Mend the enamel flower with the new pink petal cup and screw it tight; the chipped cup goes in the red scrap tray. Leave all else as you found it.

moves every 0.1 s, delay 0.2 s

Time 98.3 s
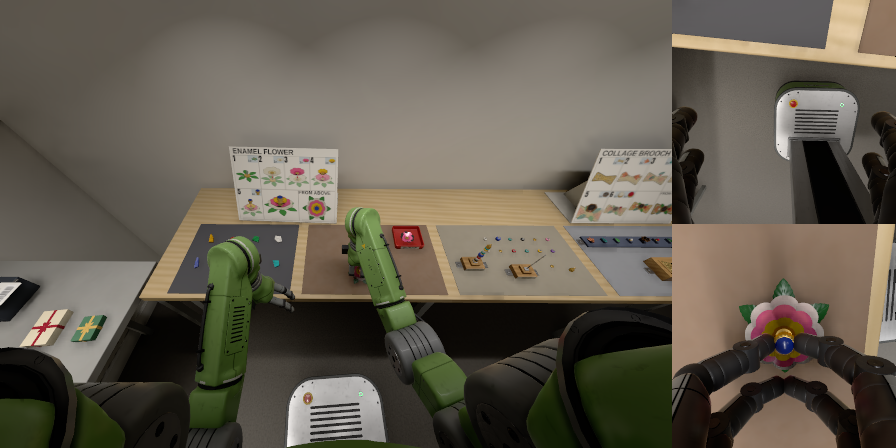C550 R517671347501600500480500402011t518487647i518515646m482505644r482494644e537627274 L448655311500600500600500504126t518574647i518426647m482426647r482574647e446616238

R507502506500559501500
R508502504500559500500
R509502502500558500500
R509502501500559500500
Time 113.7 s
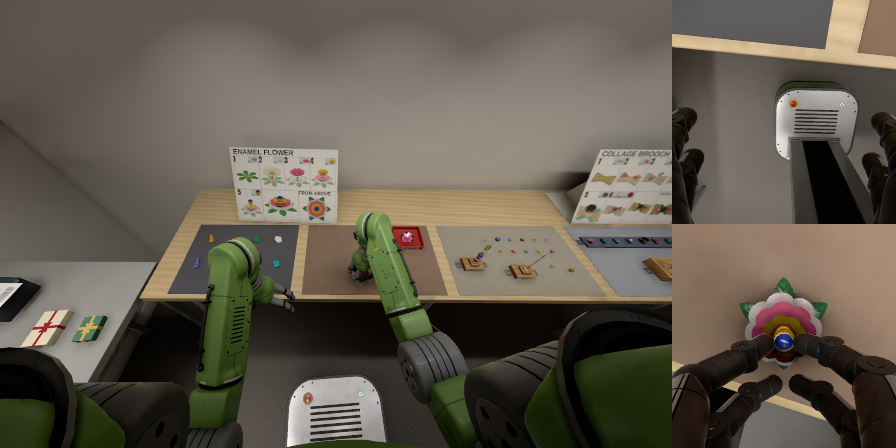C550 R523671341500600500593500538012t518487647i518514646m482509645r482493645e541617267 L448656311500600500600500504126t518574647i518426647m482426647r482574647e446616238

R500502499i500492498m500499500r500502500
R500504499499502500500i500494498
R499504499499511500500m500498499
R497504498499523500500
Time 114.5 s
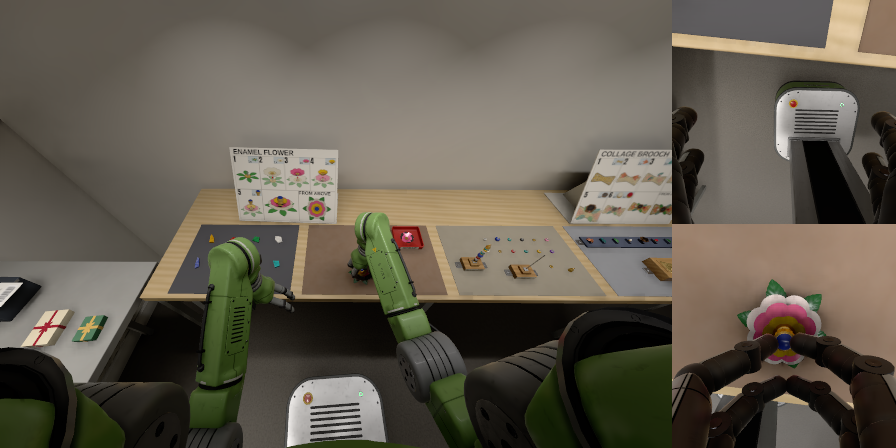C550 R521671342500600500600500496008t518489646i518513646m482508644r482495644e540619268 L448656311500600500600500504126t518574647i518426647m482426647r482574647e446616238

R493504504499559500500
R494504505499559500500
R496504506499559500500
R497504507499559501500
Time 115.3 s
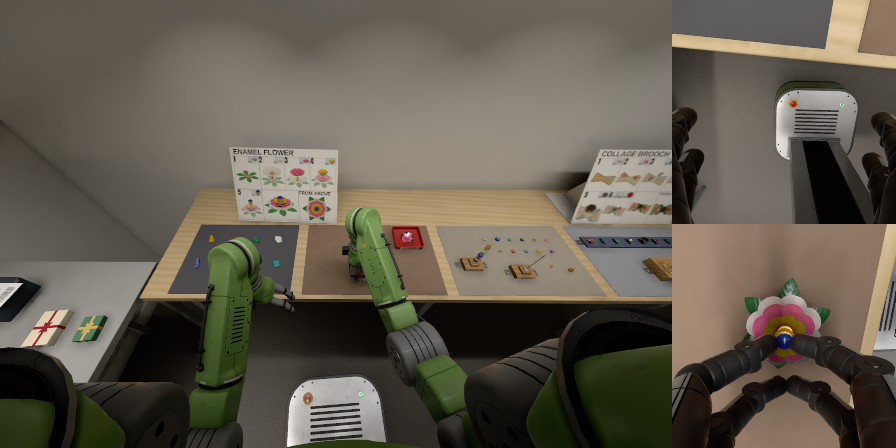C550 R517671347500600500480500402008t518489646i518513645m482508644r482495644e537625275 L448656311500600500600500504126t518574647i518426647m482426647r482574647e446616238

R506504504500559501500
R508504503500559501500
R508504502499559501500
R509504500499559500500
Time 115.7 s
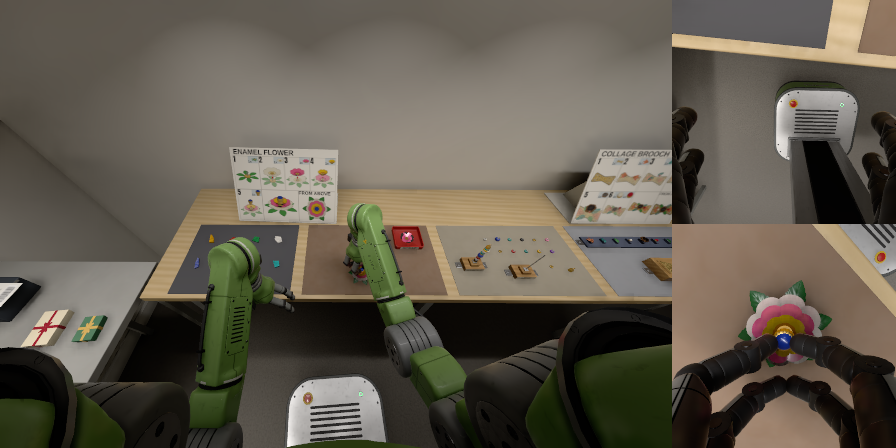C550 R520671350500600500412500452008t518488646i518512645m482508644r482495644e538628278 L448656311500600500600500504126t518574647i518426647m482426647r482574647e446616238

R509504498500559500500
R508504496500559500500
R508504494500559500500
R507504493500559500500
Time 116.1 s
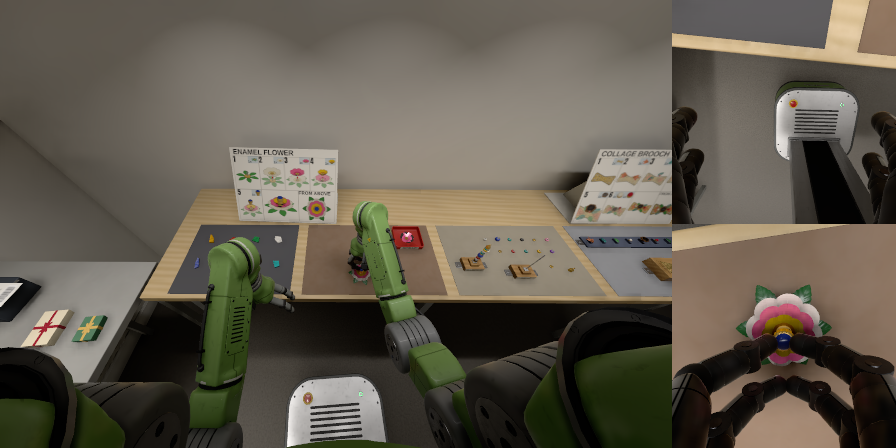C550 R523671350500600500406500535008t518488646i518512645m482508644r482495644e539631278 L448656311500600500600500504126t518574647i518426647m482426647r482574647e446616238

R505504491500559500500
R503504490500559499500
R502504490500559499500e502505491
R500504490500557500500e501504491
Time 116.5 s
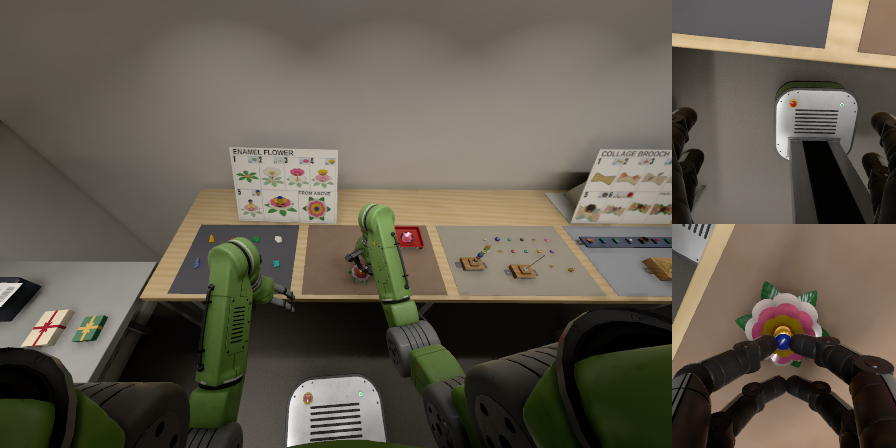C550 R526671348499600500466500594008t518488646i518512645m482508644r482495644e540634276 L448656311500600500600500504126t518574647i518426647m482426647r482574647e446616238

R499504491500546500500e501504493
R498503494499532499500
R499502497499517499500
R500501498t500503499i500496499m500498499r500502499
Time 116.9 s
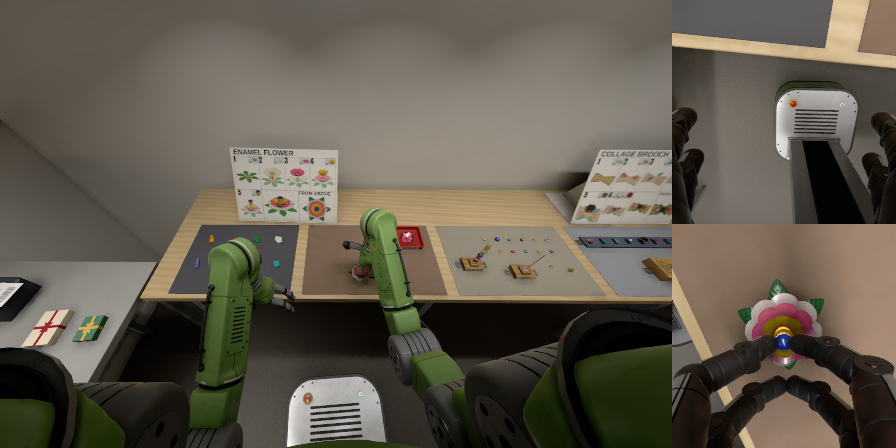C550 R526671345499600501532500595008t518488646i518512645m482508644r482495644e540635274 L448656311500600500600500504126t518574647i518426647m482426647r482574647e446616238

R500501499500502500500t500501500i500499500m500499500r500501500 L500500500
R500501499t500499500i500501500m500501500r500499500
Rt500499500r500498500
Rt500498500i500502500m500502500r500498500
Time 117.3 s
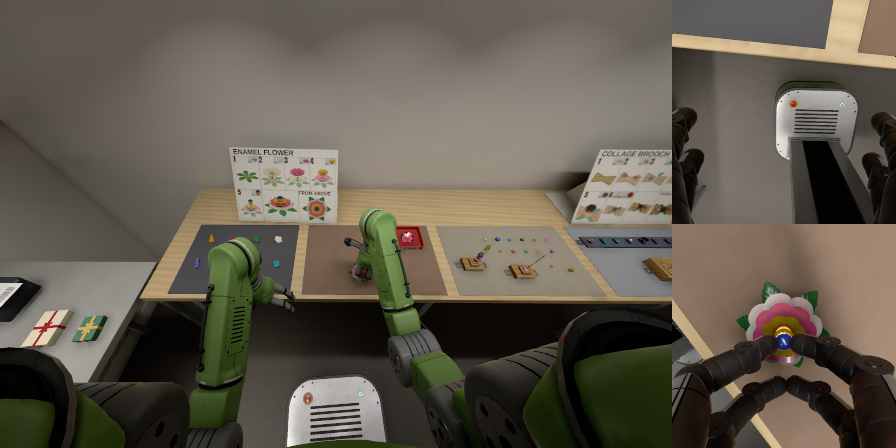C550 R526671344499600500547500588008t518488646i518512646m482508645r482495644e540635273 L448656311500600500600500504126t518574647i518426647m482426647r482574647e446616238

Rt500497500i500503500m500503500r500497500
Rt500495500i500505500m500504500r500496500
Rt500496500i500505500
Rt500498500m500503500r500497500
Ri500501501m500504501r500494501
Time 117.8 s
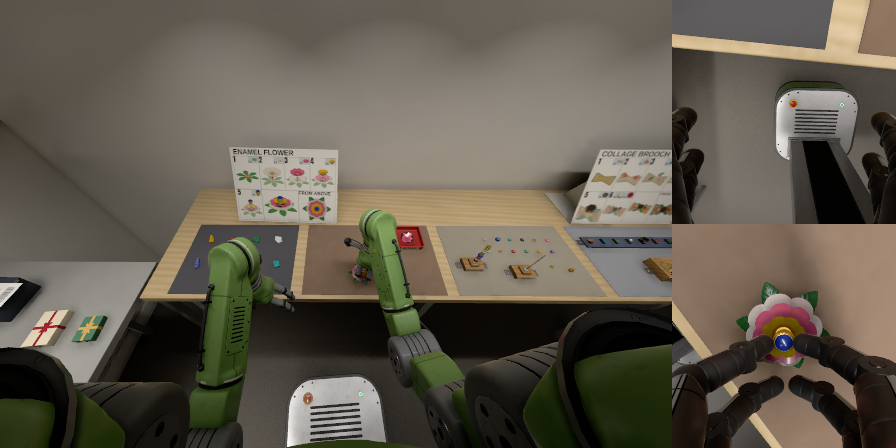C550 R526671344500600500547500588017t518483646i518517645m482512645r482491645e540635273 L448656311500600500600500504126t518574647i518426647m482426647r482574647e446616238

R500499499500498500500m500504501r500493501
R501499501500489500500t501499500m500504502r500494502
R501499503500477500500
R501498505500462500500r500498501
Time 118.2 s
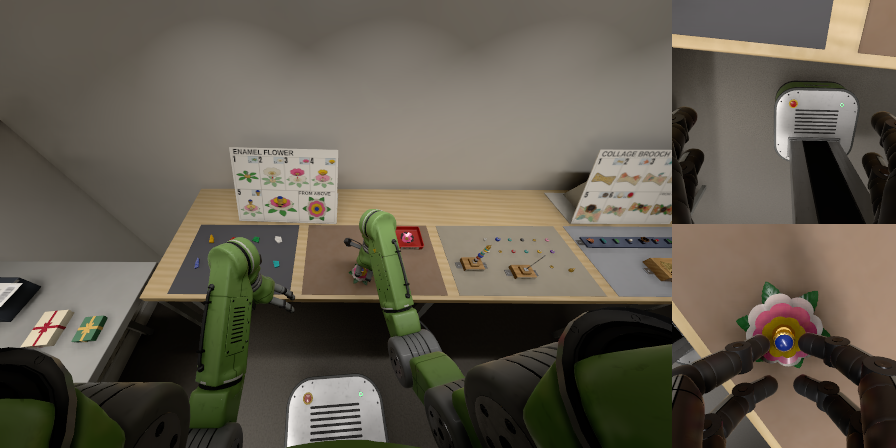C550 R526671344500600500546500589021t518482646i518519646m482516645r482486645e540635273 L448656311500600500600500504126t518574647i518426647m482426647r482574647e446616238

R501498507500449500500
R499499508500443500500
R497499508501442500500
R495499506501442500500
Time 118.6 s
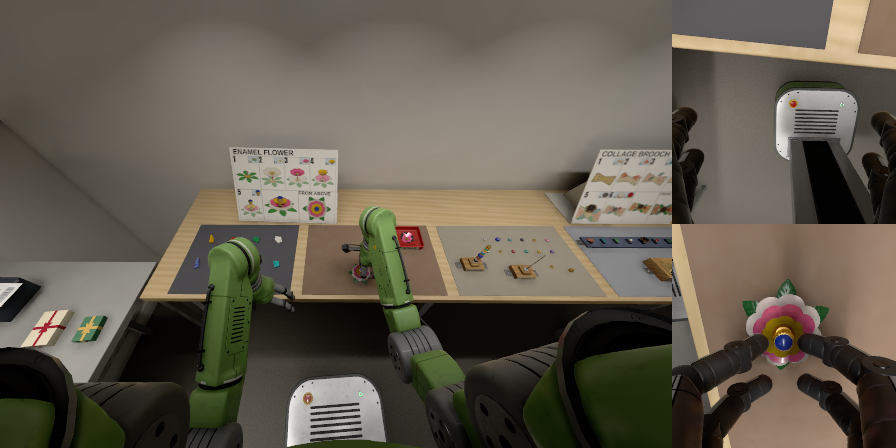C550 R526671346500600499484501599021t519481646i518518646m482518647r482482647e540632275 L448656311500600500600500504126t518574647i518426647m482426647r482574647e446616238

R494499505500442500500
R493499504500442500500
R492499502500442501500
R491499500500442501500
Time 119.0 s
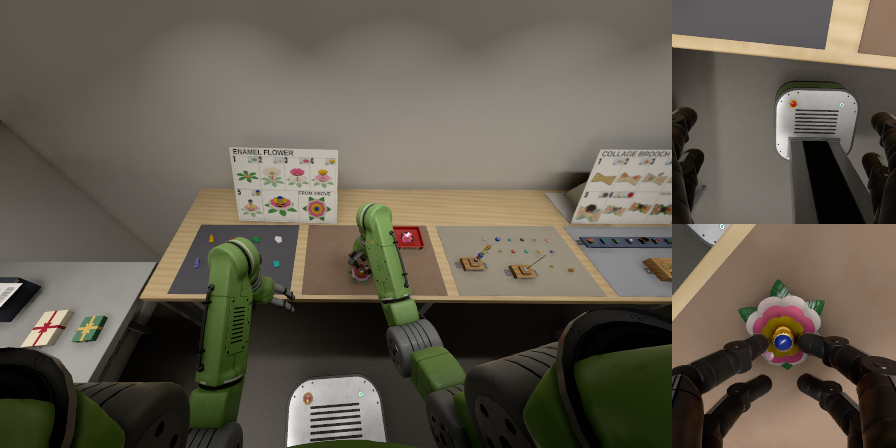C550 R524671349500600499420501560021t519481646i518518646m482518647r482482647e539630277 L448656311500600500600500504126t518574647i518426647m482426647r482574647e446616237

R491499499501442500500
R492499497501442500500
R493500494500442500500
R494499493500442500500
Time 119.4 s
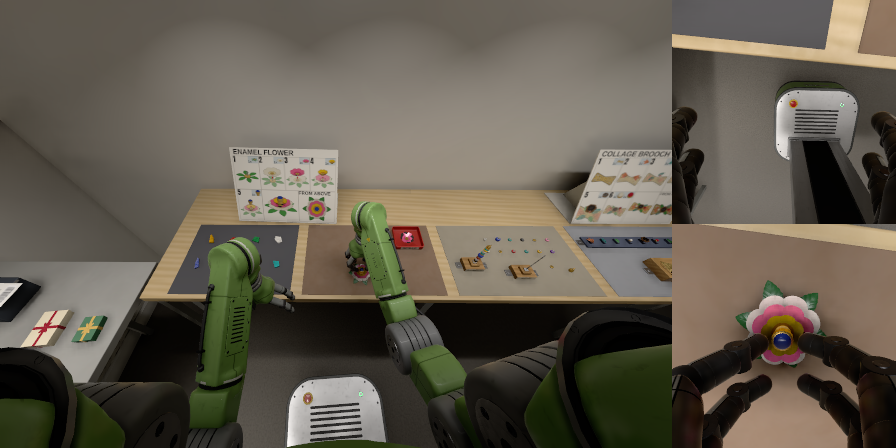C550 R521671350500600500402500478021t519481646i518518646m482518647r482482647e538627277 L448656311500600500600500504126t518574647i518426647m482426647r482574647e446616237

R495499492500442500500
R496499491500442500500
R498500490500442500500
R500500490500442501500
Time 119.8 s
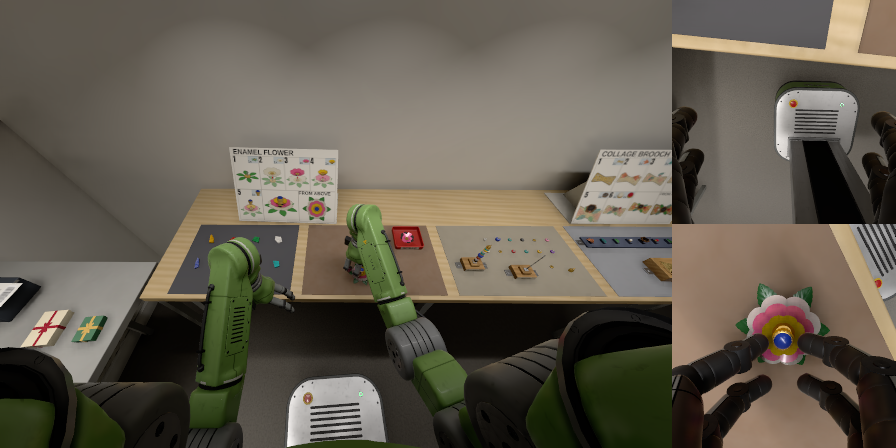C550 R518671347500600500463500407021t519481646i518518646m482518647r482482647e538624274 L448656311500600500600500504126t518574647i518426647m482426647r482574647e446616238

R503499491500442501500
R505499491500442500500
R506499492500442500500
R507500493500442500500
